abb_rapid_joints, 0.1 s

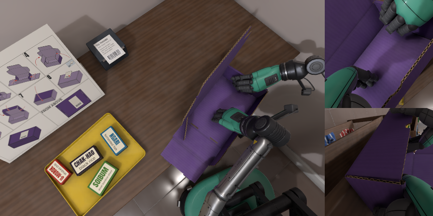R joints 32 38 -33 88 84 -53 -113, 563 -147 789, 67 18 -72, -30 95 -4, 5, tips 15 51 123, 20 69 125, 4 72 124, -13 73 122, -27 89 109. L joints 36 13 -56 105 11 -100 66, 416 -19 791, -24 -4 -97, -96 -15 24, 80, tips 18 -9 126, 21 -105 124, 4 -103 126, -13 -107 122, -28 -104 102. Torso joints 248. Base. Camera 381 244 1449, 29 -9 -95, -40 -92 -3
T_ROB_R: MoveAbsJ [31.6,38.3,-32.9,87.6,84.4,-53.0,-113.5], vmax, fine, tool0;
T_ROB_R: g_MoveTo 5.1;
T_ROB_R: Set_thumb [14.8,50.5,122.9];
T_ROB_R: Set_index [20.4,69.3,124.8];
T_ROB_R: Set_middle [3.9,71.9,124.0];
T_ROB_R: Set_ring [-12.7,72.6,121.6];
T_ROB_R: Set_little [-27.3,89.1,109.2];
T_ROB_L: MoveAbsJ [35.8,12.8,-55.8,104.9,10.5,-100.3,65.6], vmax, fine, tool0;
T_ROB_L: g_MoveTo 80.3;
T_ROB_L: Set_thumb [17.6,-8.7,126.0];
T_ROB_L: Set_index [20.9,-105.2,124.4];
T_ROB_L: Set_middle [3.7,-102.7,125.6];
T_ROB_L: Set_ring [-12.6,-106.8,122.1];
T_ROB_L: Set_little [-27.9,-104.4,102.2];
Set_torso [247.7];
Set_base [0.0,0.0,0.0];

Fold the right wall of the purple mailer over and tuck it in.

T_ROB_R: MoveAbsJ [31.4,38.2,-32.4,86.9,85.8,-53.3,-115.4], vmax, fine, tool0;
T_ROB_R: g_MoveTo 0.0;
T_ROB_R: Set_thumb [16.3,69.5,113.4];
T_ROB_R: Set_index [20.4,58.8,121.8];
T_ROB_R: Set_middle [4.0,68.5,123.0];
T_ROB_R: Set_ring [-12.5,68.9,120.8];
T_ROB_R: Set_little [-27.5,90.0,108.6];
T_ROB_L: MoveAbsJ [35.5,12.6,-55.1,103.0,12.4,-99.4,64.5], vmax, fine, tool0;
T_ROB_L: g_MoveTo 85.1;
T_ROB_L: Set_thumb [14.7,1.0,124.0];
T_ROB_L: Set_index [20.9,-99.1,125.6];
T_ROB_L: Set_middle [3.7,-98.8,124.6];
T_ROB_L: Set_ring [-12.6,-102.1,122.1];
T_ROB_L: Set_little [-27.9,-101.5,104.1];
Set_base [0.1,0.1,0.0];
